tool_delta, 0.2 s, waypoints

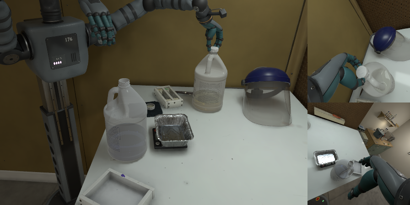R -171 223 856, 0 100 0, 66 0 -75, 96, tips 15 -12 123, 21 106 124, 4 106 125, -13 107 122, -28 104 102. L 272 340 1146, 0 100 0, -74 0 -68, 34, tips 15 -22 124, 24 -72 125, 6 -69 124, -10 -42 56, -22 -42 51. Camera 643, 0 48 88, 100 -1 0

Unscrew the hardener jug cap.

R501500500 L499500503499500461485t502480495i498511498m500507498r500500500l500500500
